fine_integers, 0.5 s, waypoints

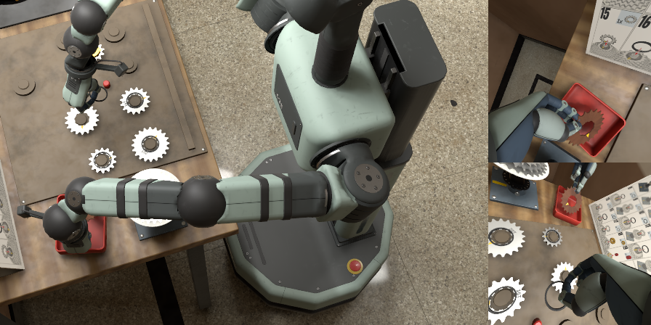R 501 -221 938, -29 -19 -94, 77 54 -35, 0, tips 14 33 91, 16 43 92, 5 37 54, -8 36 48. L 603 44 924, -20 -68 -70, -19 -68 71, 0, tips 14 -34 104, 20 -43 105, 6 -42 105, -8 -37 47. Base. Camera 438 591 2453, -13 -35 -93, -95 31 1
50093,-22072,93774,-13621,-26030,4641,0,1444,3311,9069,1581,4349,9220,541,3746,5447,-819,3573,4793,60336,4381,92372,23335,-3215,-1435,0,1375,-3354,10377,2046,-4333,10470,591,-4196,10470,-826,-3652,4670,0,0,0

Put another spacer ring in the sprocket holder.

50109,-22089,93763,-13623,-26029,4651,7,1503,3610,8916,1658,3828,8867,538,3752,5445,-817,3576,4785,60206,4140,91323,23332,-3205,-1418,5,1699,-5164,9571,1808,-3564,10136,391,-3155,9796,-825,-3659,4673,22,14,0
